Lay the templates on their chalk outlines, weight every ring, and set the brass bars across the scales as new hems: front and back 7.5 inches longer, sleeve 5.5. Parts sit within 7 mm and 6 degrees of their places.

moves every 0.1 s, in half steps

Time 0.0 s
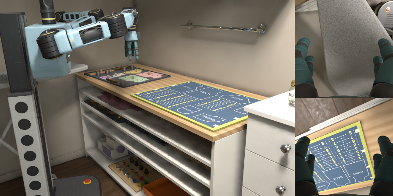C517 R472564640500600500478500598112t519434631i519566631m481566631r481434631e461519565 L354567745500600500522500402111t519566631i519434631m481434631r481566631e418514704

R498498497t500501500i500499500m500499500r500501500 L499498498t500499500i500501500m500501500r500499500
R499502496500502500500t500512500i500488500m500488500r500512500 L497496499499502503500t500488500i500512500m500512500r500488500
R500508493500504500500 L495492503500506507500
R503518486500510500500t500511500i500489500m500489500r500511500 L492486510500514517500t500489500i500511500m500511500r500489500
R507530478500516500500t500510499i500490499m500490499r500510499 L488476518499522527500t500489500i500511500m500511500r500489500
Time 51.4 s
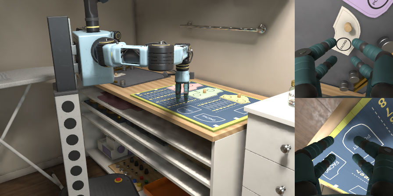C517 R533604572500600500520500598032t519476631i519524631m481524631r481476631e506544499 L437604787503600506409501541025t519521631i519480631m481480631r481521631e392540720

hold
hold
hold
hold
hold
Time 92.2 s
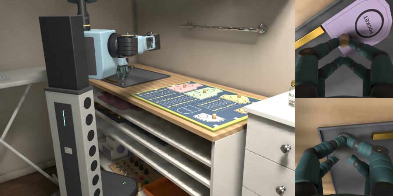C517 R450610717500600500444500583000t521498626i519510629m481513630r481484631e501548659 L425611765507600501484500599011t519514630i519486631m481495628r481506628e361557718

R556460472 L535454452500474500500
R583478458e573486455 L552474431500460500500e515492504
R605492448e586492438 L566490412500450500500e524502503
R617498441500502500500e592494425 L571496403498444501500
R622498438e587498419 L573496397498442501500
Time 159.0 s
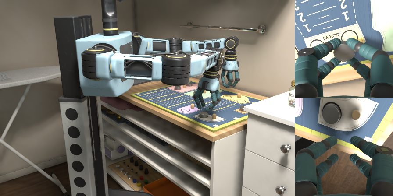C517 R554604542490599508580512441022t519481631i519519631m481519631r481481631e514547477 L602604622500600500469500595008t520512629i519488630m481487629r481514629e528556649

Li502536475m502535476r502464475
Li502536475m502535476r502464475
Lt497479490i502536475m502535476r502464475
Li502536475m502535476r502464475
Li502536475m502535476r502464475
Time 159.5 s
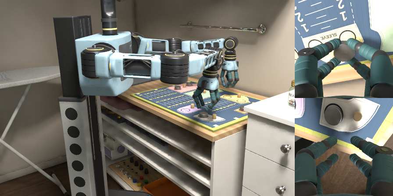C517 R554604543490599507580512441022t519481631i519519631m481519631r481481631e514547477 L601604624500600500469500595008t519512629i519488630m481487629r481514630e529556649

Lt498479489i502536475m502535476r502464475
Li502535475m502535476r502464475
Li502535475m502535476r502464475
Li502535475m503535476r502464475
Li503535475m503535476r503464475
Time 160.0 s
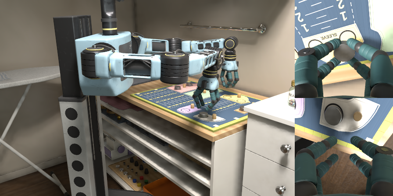C517 R554604544491599507580512441022t519481631i519519631m481519631r481481631e514547477 L601604624500600500469500595008t519512629i519488630m481487629r481514630e529556649

Li503535475m503535476r503464475
L495510503i503535475m503535476r503464475
L493536512500496500500i503535475m503535476r503464475
L493556515i503535474m503535475r503464474
L492564510i503535474m503535475r503464474
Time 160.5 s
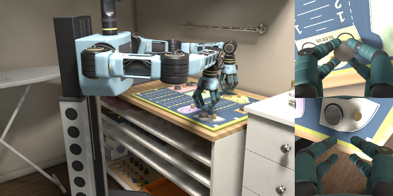C517 R554604544491599507580512441022t519481631i519519631m481519631r481481631e514547477 L601611626500600500467500595008t519512629i519488629m481487629r481514629e528558650

L495554503i503535474m503535475r503464474
L497538499i503535475m503535476r503464475
L497522499t499489495i502520490m502519490r502479490
Lt500501500i500499500m500500499r500500499
L496502498t500502500i500498500m500498500r500502500
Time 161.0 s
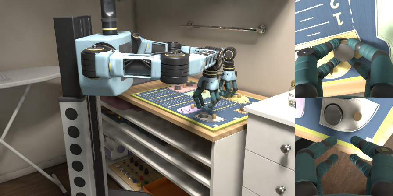C517 R554604544491599507580512441022t519481631i519519631m481519631r481481631e514547477 L600618626500600500467500595010t520513630i519487630m481486629r481515630e527561650

Lt500504500i500496500m500496500r500504500
Lt499508500i500493500m500493500r500507500
Lt499510501i500491501m500491501r500508501
Lt499509501i500491501m500491501r500509501
Lt499504501i500495501m500496501r500503501
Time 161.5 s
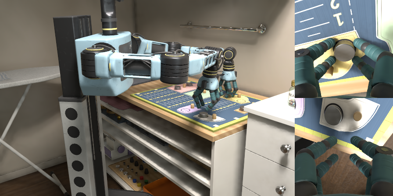C517 R554604544491599507580512441022t519481631i519519631m481519631r481481631e514547477 L600618626500600500467500595031t519524630i519477631m481476630r481525631e527561650

hold
hold
Lt500499500
Li500501500
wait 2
L497492499
L497482499
L497464499
L499448498
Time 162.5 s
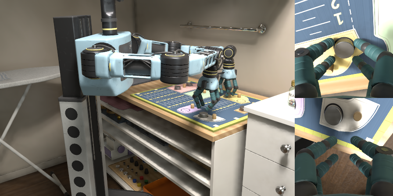C517 R554604544491599507580512441022t519481631i519519631m481519631r481481631e514547477 L600615626500600500467500595031t518524631i519476631m481476631r481524631e527561650

L506434501
L511430502500502500500
L510448500
L504472499
hold
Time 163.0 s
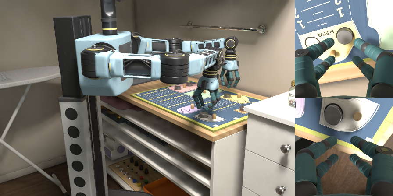C517 R554604543491599507580512441022t519481631i519519631m481519631r481481631e514547477 L602604626500600499468500595031t518524631i519476631m481476631r481524631e529556649

hold
hold
B499502503
B494506514
B487513529
B481519544
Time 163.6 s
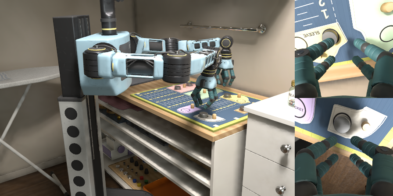C517 R552604553490599507583512446022t519481631i519519631m481519631r481481631e515547483 L596604639500600500463500593031t518524631i519476631m481476631r481524631e523556655

B476525555
B471528565
B467531571
B466532575
B467532574
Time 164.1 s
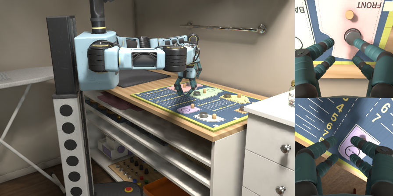C517 R536604599489599504594512468022t519481631i519519631m481519631r481481631e518547519 L557604692500600499441501581031t518524631i519476631m481476631r481524631e485556688

B469530570
B472526562
B477522552
B483517540
B489511525
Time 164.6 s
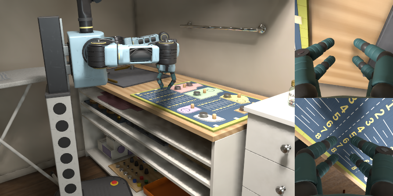C517 R516604629489599501598511486022t519481631i519519631m481519631r481481631e513547551 L519604725501600499427501568031t518524631i519476631m481476631r481524631e446556709

B496505511
B501505510
B503512521
B504521536
B505528550
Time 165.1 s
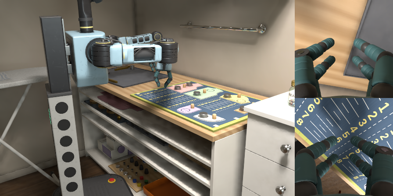C517 R511604643488599501599512495022t519481631i519519631m481519631r481481631e514547564 L506604739500600500421500562031t518524631i519476631m481476631r481524631e435556716

B506534561
B506539569
B506542574
B506543576
B507542575
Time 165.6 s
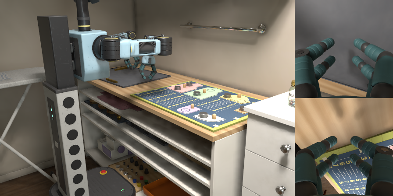C517 R489604689489599497597512520022t519481631i519519631m481519631r481481631e512547610 L459604780500600500408500539031t518524631i519476631m481476631r481524631e398556738

B506539570
B506535563
B505529552
B504522540
B502514526
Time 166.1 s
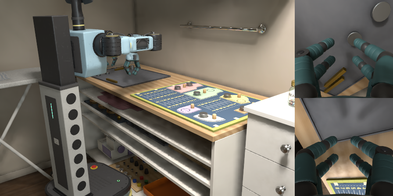C517 R465604718489599495591512539022t519481631i519519631m481519631r481481631e503547648 L418604802501600500402501521031t518524631i519476631m481476631r481524631e363556749

B501506511
hold
hold
hold
hold
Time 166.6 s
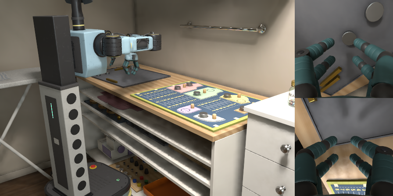C517 R464604719489599495591512540022t519481631i519519631m481519631r481481631e501547651 L417604802500600500402500520031t518524631i519476631m481476631r481524631e360556750

hold
hold
hold
L491530497
L482560498500498500500i500501500r500499500
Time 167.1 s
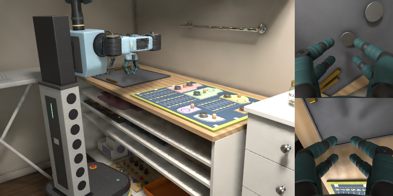C517 R464604719489599495591512540022t519481631i519519631m481519631r481481631e501547651 L416607802500600500402500520031t518524631i519476631m481476631r481524631e360557750

L482578498t500496499i500507498m500506499r500493498
L491570497t500496500i500505500m500504500r500495500
L498552497t500496500i500505500m500504500r500496500
L499532496t500497501i500503501m500503501r500497501
L499516496t500496501i500504501m500504501r500496501
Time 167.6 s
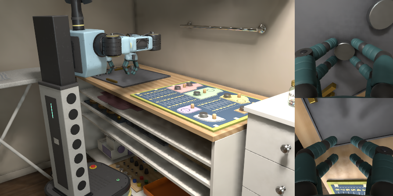C517 R464604719489599495591512540022t519481631i519519631m481519631r481481631e501547651 L414620802500600499402500519020t518519631i519482631m481481631r481519631e359562748

Lt500496500i500505500m500504500r500496500
L501500497t500495500i500505500m500505500r500501500
Lt500498499i500503499m500503499r500497499
Lt500488495i500519492m500518493r500480492
Lt500480490i500530483m500529484r500468483
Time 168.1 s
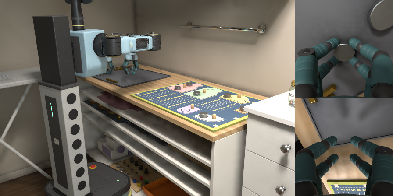C517 R464604719489599495591512540022t519481631i519519631m481519631r481481631e501547651 L414620802500600500402500519012t519514630i519486631m481485631r481515631e359562748

R495498496 L501490497t500480490i500530482m500529483r500469483
R488498493 L501480497i500529483m500529484r500469483
R475498488 L501458497t499484492i500529482m500529483r500469482
R463500484 L501440497t499484492i500530482m500529483r500468481
R456500482 L502426496500504500500t499483492i500530481m500530482
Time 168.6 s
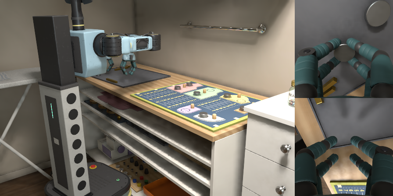C517 R459604717489599495591512540022t519481631i519519631m481519631r481481631e501548652 L414613802500600500402501519008t520512629i519488630m481487630r481515630e358561749

R456500482 L507426495500512500500t499481490i500534478m500533479r500464477
R465498485 L515444494500524500500t498478488i500537474m500536475r500461473
R476498490 L523468491500536500500i500537473r500461472
R488500493 L529488490501546502500i500537474r500461473
R495500496 L534494489501550502500
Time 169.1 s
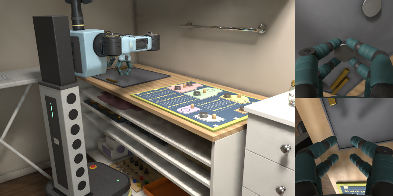C517 R453604715489599495591512540022t519481631i519519631m481519631r481481631e500548653 L418605801500600500409500541006t520511629i519488630m481487630r481514630e361557750

L532494490500550500500
L530494491500546500500
L523494491502536499500
L517494493502526499500
hold
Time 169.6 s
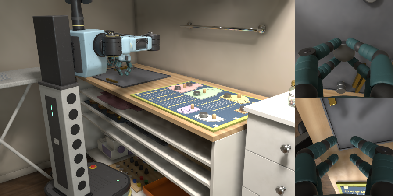C517 R453604715489599495591512540022t519481631i519519631m481519631r481481631e500548653 L424604800500600500425500566006t520511629i519488630m481487630r481514630e366557750

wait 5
L499498496t498479489i501537473m501536475r501461473
hold
hold
hold
Li501537474m501536475r501461473 B499498497
Li501537474m501536475r501461473 B498491487
Lt498480490i501537474m501536475r501461473 B495480472
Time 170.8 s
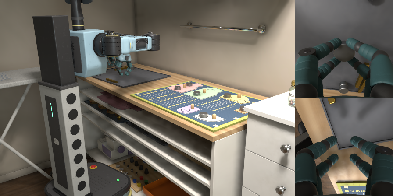C517 R454604714490599495592512538022t519481631i519519631m481519631r481481631e501548650 L426604799501600500426501567006t520511629i519488630m481487630r481514630e368557749

R504498492 Li501537474m501536475r501461473 B492470457
L505492489i501537473m501536474r501461472 B490462444
Li501537473m502536475r501461472 B488456435
Li502537473m502536475r502461472 B486451428
Li502537473m502536475r502461472 B485449425
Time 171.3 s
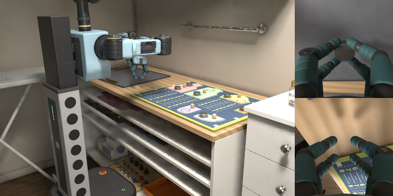C517 R482604682488599498597512519022t519481631i519519631m481519631r481481631e513548610 L471604771500600500442500581007t520511629i519488630m481487630r481514630e404557734

Li502537473m502536475r502461472 B485449425
Li502537473m502536475r502461472 B486452429
Li502537473m502536475r502461472 B487456435
Li502537473m502536475r502461472 B490463445
Li502537473m502536475r502461472 B492471457
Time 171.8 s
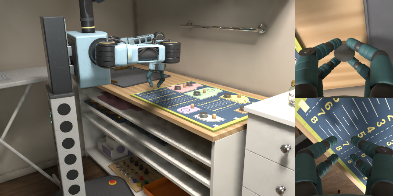C517 R504604636488599501599512494022t519481631i519519631m481519631r481481631e517548560 L516604725500600500463500593007t520511629i519488630m481487630r481514630e441557707

Li502537473m502536475r502461472 B495481471
Li502537473m502536475r502461472 B498491486
Lt497480490i502537473m502536475r502461472 B502495491
Li502537473m502536475r502461472 B508491483
Li502537473m502536475r502461472 B516482468
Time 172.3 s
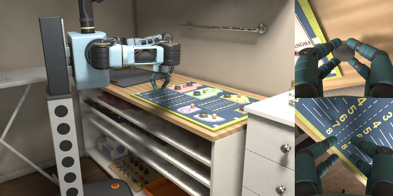C517 R508604625489599501599511487022t519481631i519519631m481519631r481481631e517548546 L527604713501600499470501595007t519512629i519488630m481487630r481514630e452557698

Li502537473m502536475r502461472 B522473453
Li502536473m502536475r502461472 B527465441
Li502536473m502536475r502461472 B530460432
Li502537473m502536475r502461472 B533457427
Li502536473m502536475r502461471 B533456425
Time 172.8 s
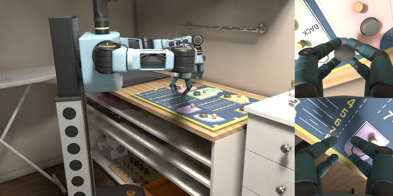C517 R535604589489599504593512466022t519481631i519519631m481519631r481481631e526548511 L572604671500600500492500600007t519512629i519489630m481487630r481514630e495557674

Li502536473m502536475r502461471 B533457426
Li502536473m502536475r502461471 B530460430
Li502537473m502536474r502461471 B527464438
Li502537473m503536474r502461471 B523470449
Li503537473m503536474r502461471 B517479462
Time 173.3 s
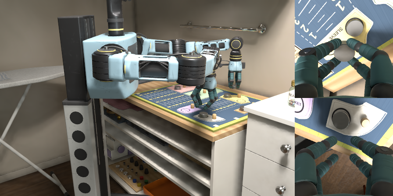C517 R553604544490599507583512445022t519481631i519519631m481519631r481481631e526548472 L609604615500600500515500599007t519512629i519489630m481487630r481514630e535557637

Li503537473m503536475r503461471 B510488477
Li503537473m503536475r503461471 B504495491
Li503537473m503536475r503461471
Li503537473m503536474r503461471
Li503537473m503536474r503461471
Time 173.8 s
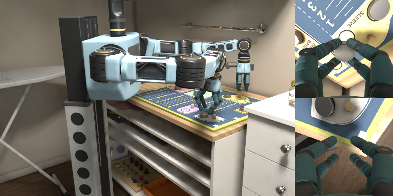C517 R555604537491599507580512442022t519481631i519519631m481519631r481481631e525548465 L613604606500600499519500598007t519512629i519489630m481487630r481514630e540557630

Li503537473m503536474r503461471
Li503537473m503536474r503461471
Li503537473m503536475r503461471
Li503537473m503536475r503461471
Li503537473m503536475r503461471
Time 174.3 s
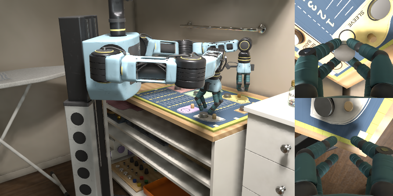C517 R555604537490599507580512442022t519481631i519519631m481519631r481481631e525548465 L613604605500600500519500598007t519512629i519489630m481487630r481514630e540557630

Li503537473m503536475r503461471
Lt497480491i503537473m503536475r503461471
Li503537473m503536475r503461471
L496504501i503537473m503536475r503461471
L497528507t497480490i503537473m503536475r503461471
L496552512500498500500i503537473m503536475r503461471
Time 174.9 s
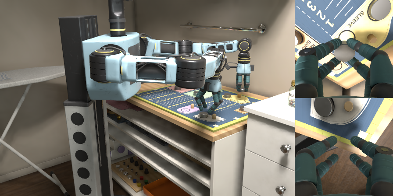C517 R555604537490599507580512442022t519481631i519519631m481519631r481481631e525548465 L613606606500600500520500598007t519512630i519489630m481487630r481514630e540557630

L497564509i503537473m503536475r503461471
L496560505i503537473m503536475r503460471
L497542499i503537473m503536475r503460471
L496526498t499487494i502526485m502526486r502471484
L496512498t500497499i501507498m501507498r501493498
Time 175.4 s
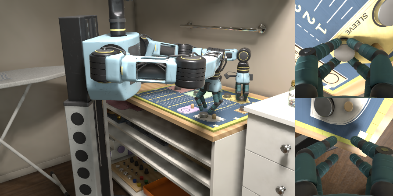C517 R555604537490599507580512442022t519481631i519519631m481519631r481481631e525548465 L613617607500600500519501598007t519512630i519488630m481487630r481514630e539562629

L496504498t500502500i500499500m500498500r500502500
Lt499504500i500497500m500497500r500503500
Lt499507500i500492499m500494499r500506499
L499500498t499510501i500489500m500491500r500508500
Lt499510501i500489500m500490500r500508500
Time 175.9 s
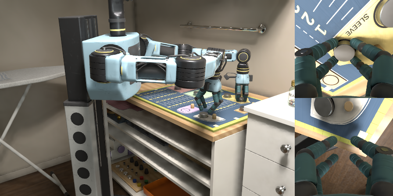C517 R555604537490599507580512442022t519481631i519519631m481519631r481481631e525548465 L613618607500600500519500598018t519518630i519483630m481482630r481520631e539562629

Lt499506501i500494501m500494501r500504501
Lt500502500i500498500m500498500r500501500
Lt500499500i500501500m500501500r500499500
Li500501500m500501500
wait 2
R493498500 L497490499
R488498501 L497482499
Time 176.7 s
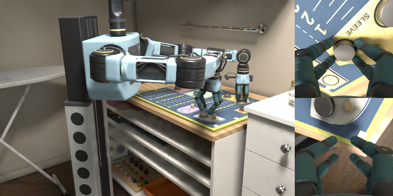C517 R555604537490599507580512442022t519481631i519519631m481519631r481481631e525548465 L613618607500600500519500598031t519524631i519476631m481476631r481524631e539562629

R479498502 L497464499
R475500503 L496448498t500507500i500493500m500493500r500506500
R475500503 L496436498t500508500r500507500
R479500502 L497436499
L497454499
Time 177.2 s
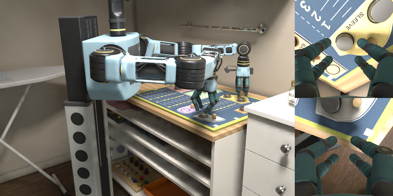C517 R551604538491599507580512442022t519481631i519519631m481519631r481481631e525548464 L613608607500600499519501598044t519531631i519470631m481470631r481530631e540559630

Li500498500
hold
hold
B499501501
B495505505
